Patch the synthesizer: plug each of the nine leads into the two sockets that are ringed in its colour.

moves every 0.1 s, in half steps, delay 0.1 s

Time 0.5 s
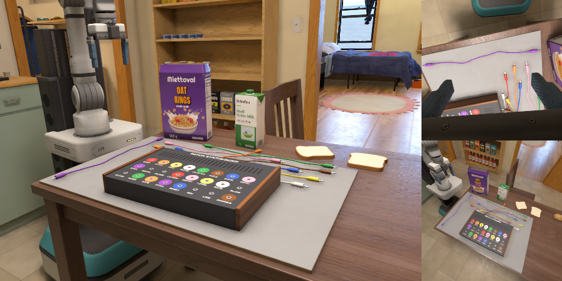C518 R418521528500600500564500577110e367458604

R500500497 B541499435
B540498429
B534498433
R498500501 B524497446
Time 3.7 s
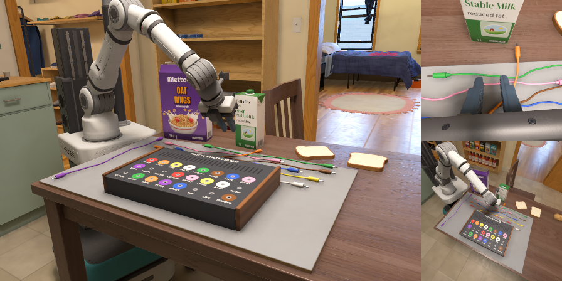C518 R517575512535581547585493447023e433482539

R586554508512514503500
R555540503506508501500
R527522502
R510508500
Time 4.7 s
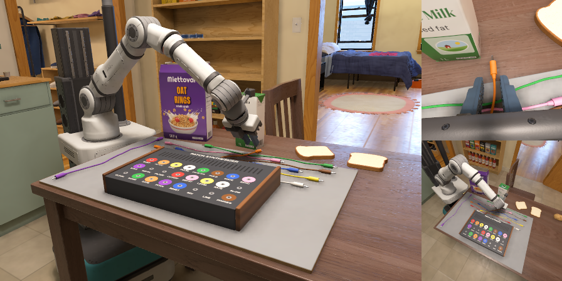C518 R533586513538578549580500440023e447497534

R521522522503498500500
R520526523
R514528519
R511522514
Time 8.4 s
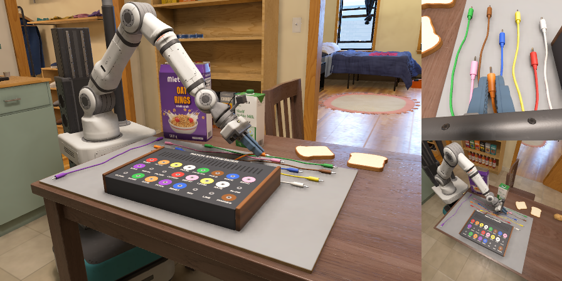C518 R539588487567566466455499411011e444487544

R505522496
R503510498500500500512
R503512498
hold
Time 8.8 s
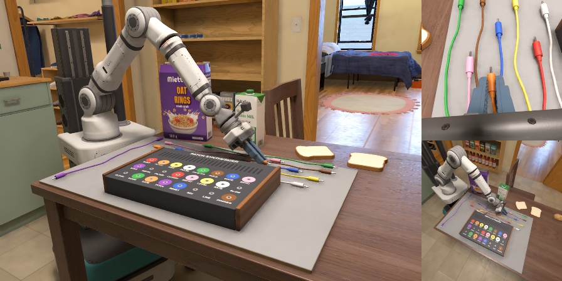C518 R539591487565567465453500412011e445488543

hold
hold
hold
R495500496498498501500
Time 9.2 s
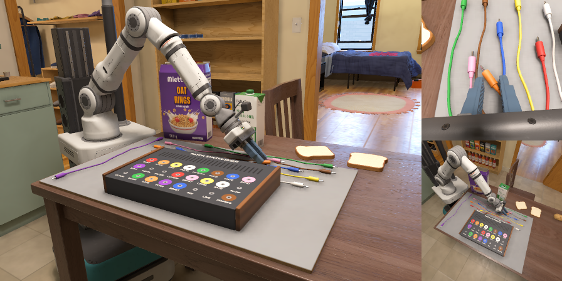C518 R540592488566567465453500412021e445488543

R488490501493492500500
R476480505480476500500
R469470508468460501500
R470470507463450501500
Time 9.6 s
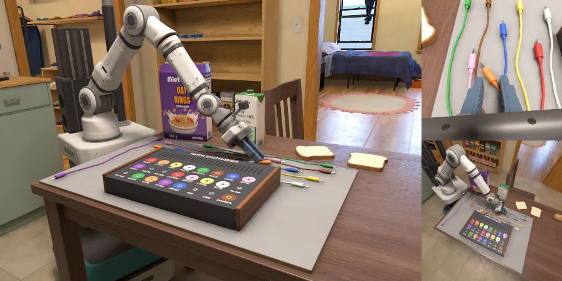C518 R536589489570564467464490407023e441485544

R474476509460444500500
R476482508458440501500
R476484508458440501500
R479486508461440502500
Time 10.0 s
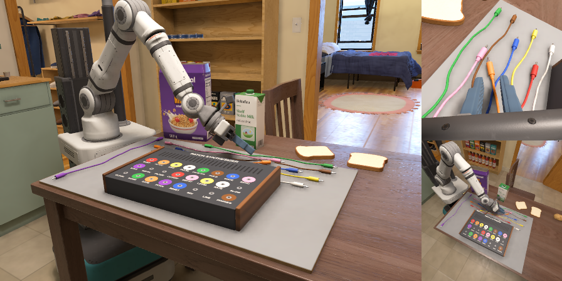C518 R531584490579557478499464407023e436482541

R479486508463440501500
R478490507463440501500
R478492507462440503500
R479492506464438502500
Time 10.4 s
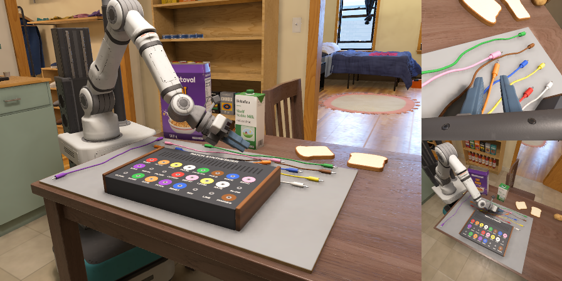C518 R526582492584554498537439430023e431482536

R479492506465438504500
R476494505466438505500
R478494507466436505500
R476496505468436507500
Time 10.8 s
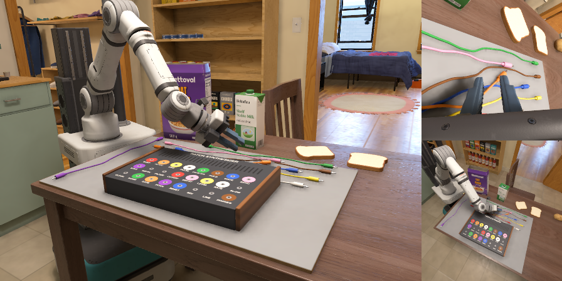C518 R521580494578559521562427472023e429484532

R476498505469436508500
R476498505469436508500
R478498504470436510500
R478498504471436512500
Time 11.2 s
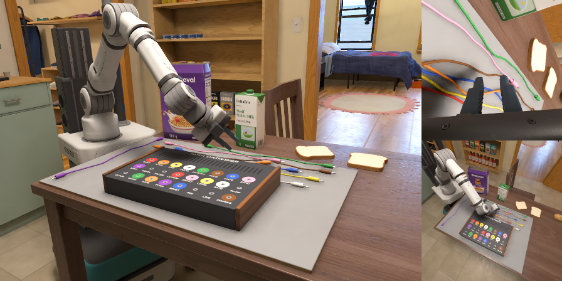C518 R516580494560570539568430522023e430487529

R475498504471436514500
R475500504473436518500
R477498502473436520500
R477498502473436520500
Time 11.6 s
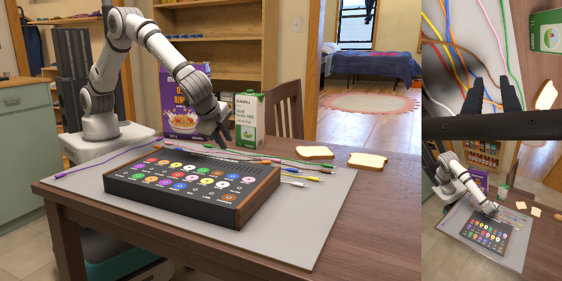C518 R510579495526586544550449570023e436491530

R477498502472438523500
R475500504473438528500
R475500504474438529500
R474500502474440532500
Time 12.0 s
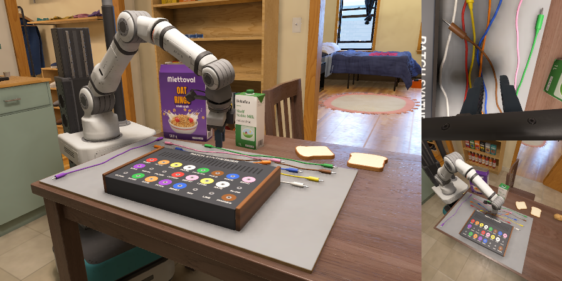C518 R504579495492595530517472594023e443493534

R472502503473444533500
R470502507472446536500
R468504507472446539500
R463508508473452540500
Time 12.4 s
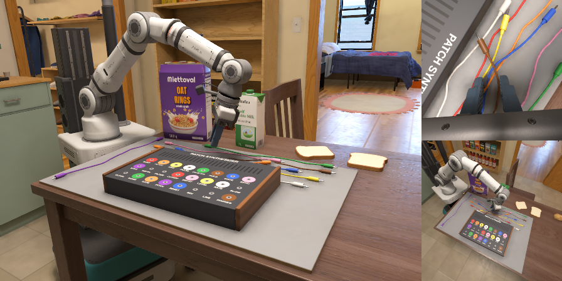C518 R498579496461592500481492598023e449492543

R463512508475460536500
R471514504482472526500
R482516503491486514500
R493512500496496505500
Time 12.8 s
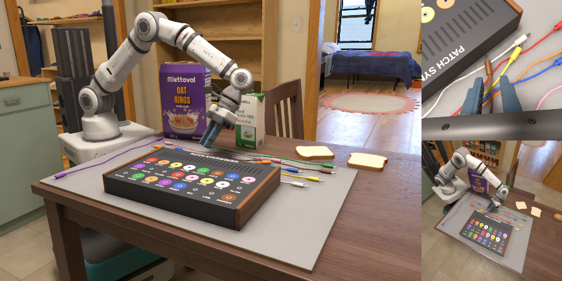C518 R492582497444579474457500590023e452492549

R498504501498498501500
hold
hold
R490510490498496501494
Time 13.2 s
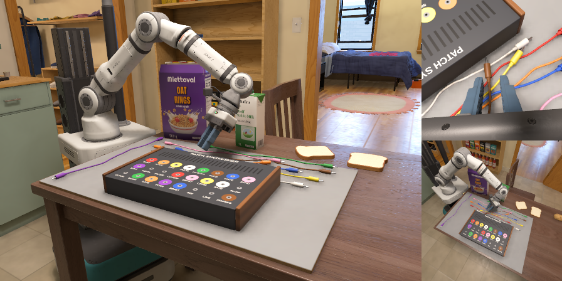C518 R491583497443578472455500590023e452492549

R480520480500494503500
R477528480500494503500
R480530483498496501500
R483526490
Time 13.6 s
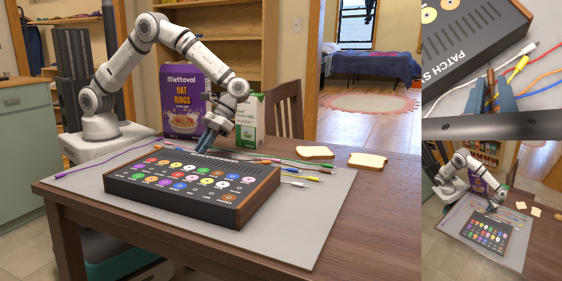C518 R488588494443576469452500588017e452493547

R491518494
R496508498
hold
hold
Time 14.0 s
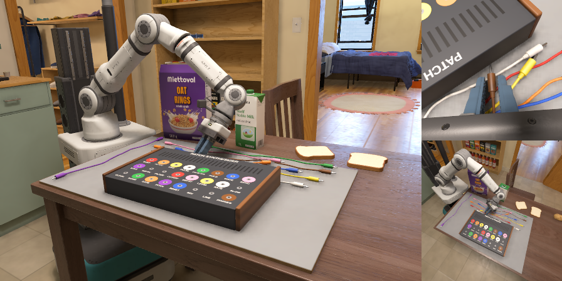C518 R486591492443576469452500588017e452494546

R500500500500500500484
hold
hold
hold
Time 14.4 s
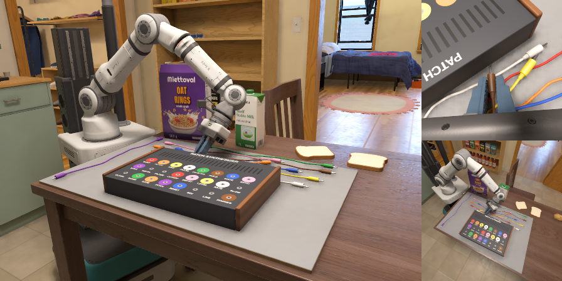C518 R486591492443576469452500588011e452494546

hold
hold
R500486497
R500472490
R504456482
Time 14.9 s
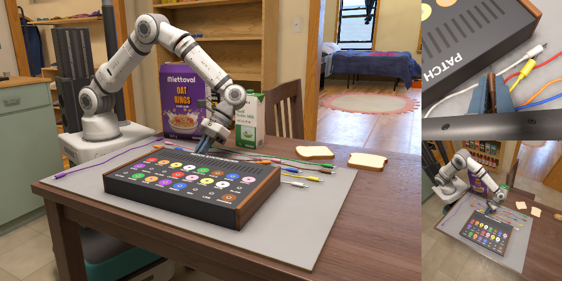C518 R486590492443576469452500588010e452493546

R506446478
R506440478
R503436478
R502438483
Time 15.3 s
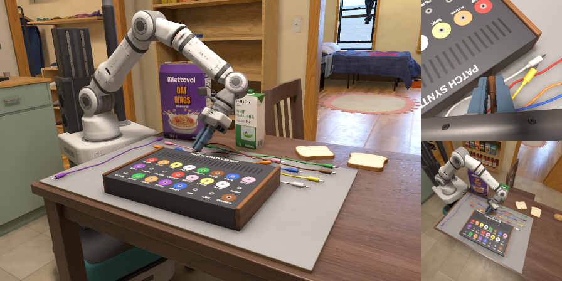C518 R487578488443577470452500588011e448490546

R503444490
R504456499
R507470502
R517466500498504491500
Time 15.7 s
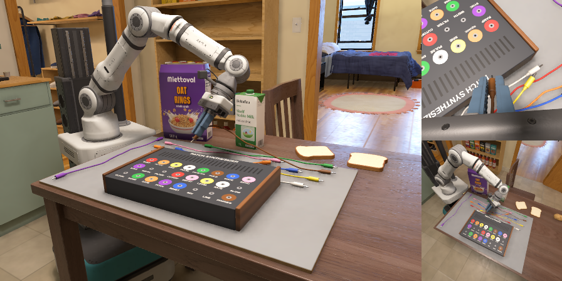C518 R488567487443576469452500588011e446488547

R528456491500510480500
R532462466501520462500
R534478439500526447500
R526488428500528440500
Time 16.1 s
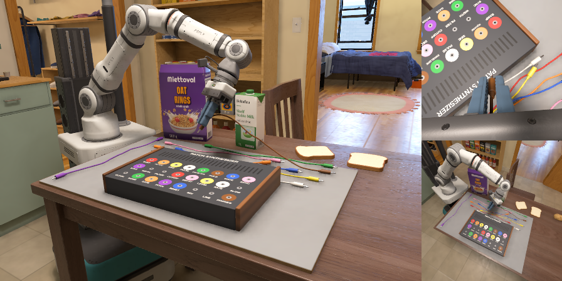C518 R493560484453584473460507591011e444486546

R514492432499530436500
R502498436501532434500
R493502438501530434500
R491506439499530436500
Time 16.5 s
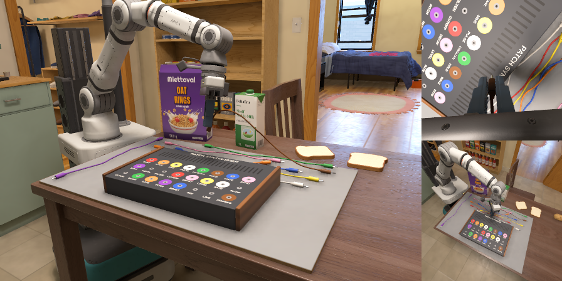C518 R496559467496598480491519598011e430480539

R494506442499532436500
R501510444499532436500
R505512446499530438500
R513514450499526446500
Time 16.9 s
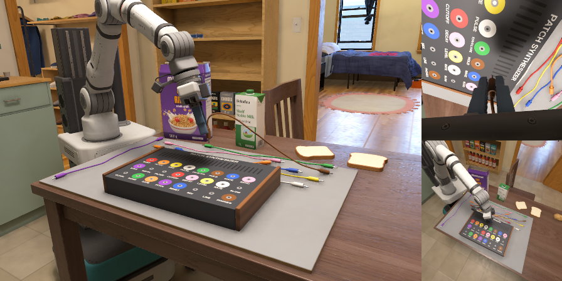C518 R496561455537590476522516596011e419476536

R519518456500524450500
R521528464499520458500
R514534472499518468500
R506542485500512477500
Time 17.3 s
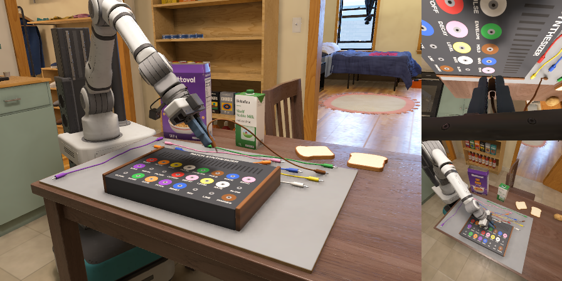C518 R500565446561573468541505591011e419479531

R502546496501508484500
R500536500
R502520499500502497500
R500508500
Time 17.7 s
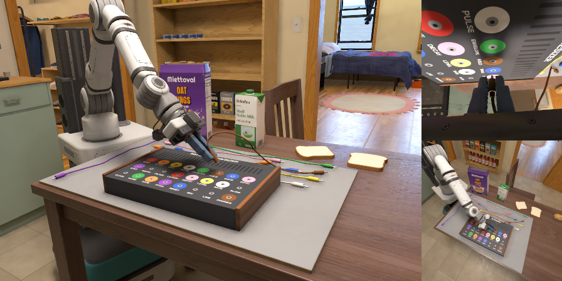C518 R501573445566567465546501589011e420481528

hold
hold
hold
hold
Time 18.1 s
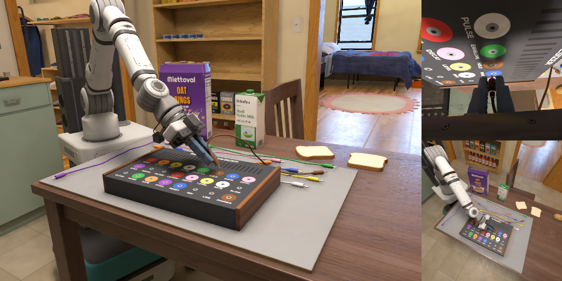C518 R501574445566566465547500588011e420482528

hold
R500500500
hold
R497496502502500503500
